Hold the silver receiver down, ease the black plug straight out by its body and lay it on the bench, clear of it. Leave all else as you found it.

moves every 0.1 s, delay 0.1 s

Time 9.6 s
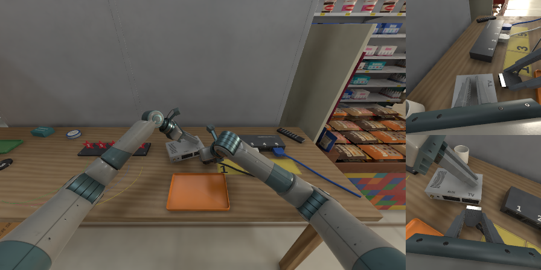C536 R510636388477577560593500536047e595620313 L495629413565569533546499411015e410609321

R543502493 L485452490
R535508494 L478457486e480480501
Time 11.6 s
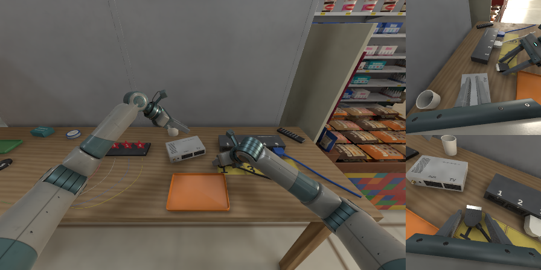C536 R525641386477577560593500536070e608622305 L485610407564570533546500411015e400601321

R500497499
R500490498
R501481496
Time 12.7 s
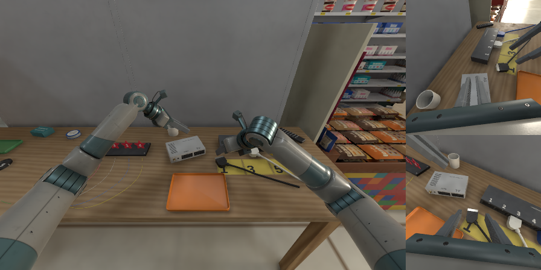C536 R528617379477577560593500536070e610611312 L485610407564570533546500411015e400601321

hold
L500499499
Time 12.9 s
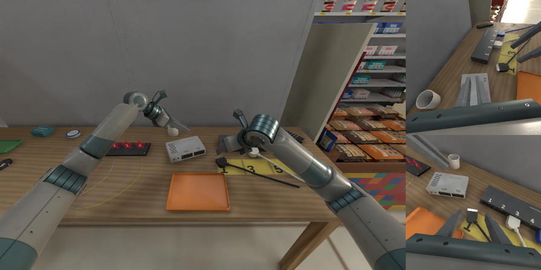C536 R528617379477577560593500536070e610611312 L485610407564570533546500411015e400601321

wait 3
R500499498
R500498497
hold
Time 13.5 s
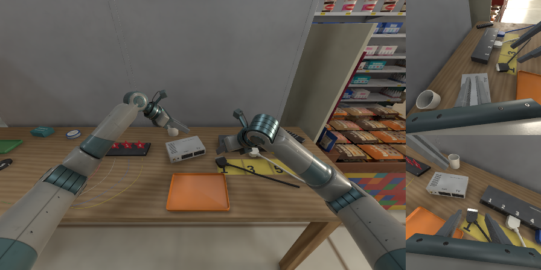C536 R528617379477577560593500536070e610611312 L485610407564570533546500411015e400601321

hold
hold
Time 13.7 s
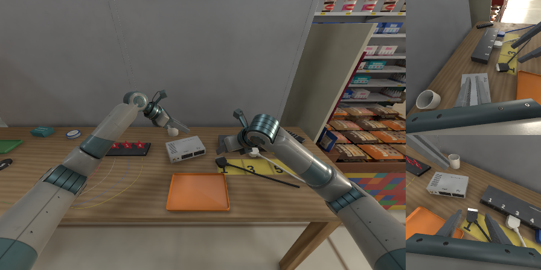C536 R528616378477577560593500536070e610611312 L485610407564570533546500411015e400601321

hold
hold
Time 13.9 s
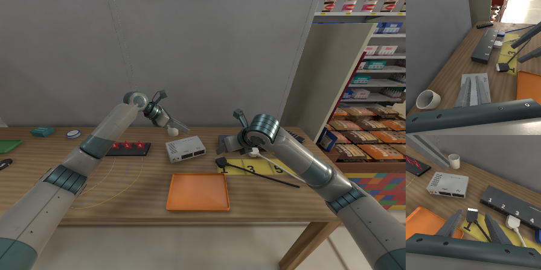C536 R528616378477577560593500536070e610611312 L485610407564570533546500411015e400601321

hold
hold
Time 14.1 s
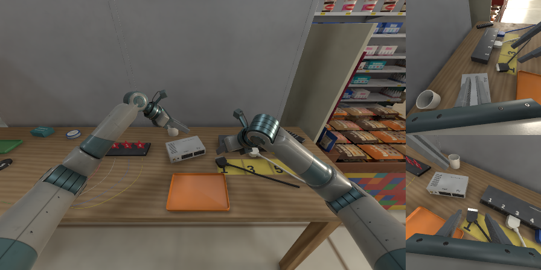C536 R528616378477577560593500536070e610611312 L485610407564570533546500411015e400601321

hold
hold
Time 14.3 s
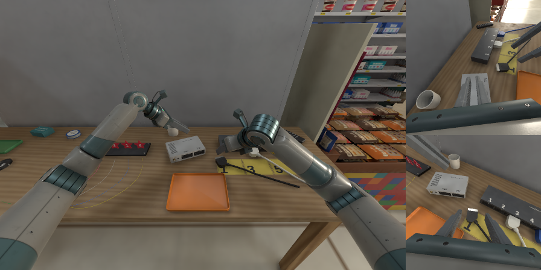C536 R528616378477577560593500536070e610611312 L485610407564570533546500411015e400601321

done
